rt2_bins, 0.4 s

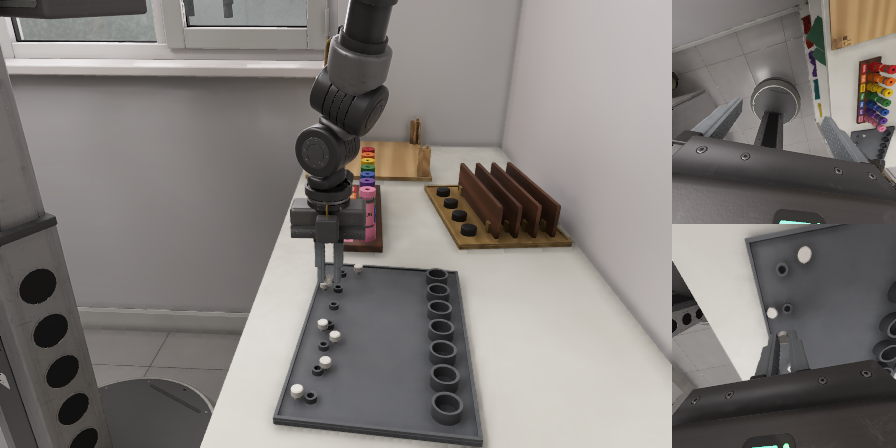R 113 -535 58, 0 0 -100, 47 -88 0, 14. L 457 10 418, 0 0 -100, 0 -100 0, 110. Camera -478 -911 473, 77 47 -42, 52 -85 0

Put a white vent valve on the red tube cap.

0 183 149 167 128 128 128 255 128 128 128 128 128 128 0
